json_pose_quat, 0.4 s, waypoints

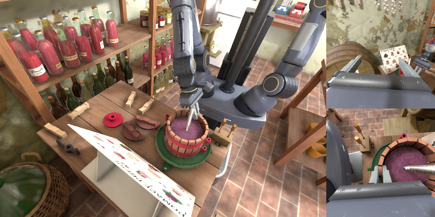R 347 -88 918, 7 44 -90, 99 -14 0, 11. L 331 278 1200, 82 -57 -7, -57 -81 -14, 110. Base. Camera 850 -43 1439, -64 -26 -72, -44 89 7
{"right": {"position": [0.347, -0.088, 0.918], "rotation": [0.147, -0.737, -0.637, -0.172], "gripper": 0.011}, "left": {"position": [0.331, 0.278, 1.200], "rotation": [0.156, 0.681, -0.267, 0.664], "gripper": 0.110}, "base": [0.000, 0.000, 0.000]}

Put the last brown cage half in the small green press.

{"right": {"position": [0.346, -0.089, 0.918], "rotation": [0.146, -0.738, -0.636, -0.171], "gripper": 0.022}}
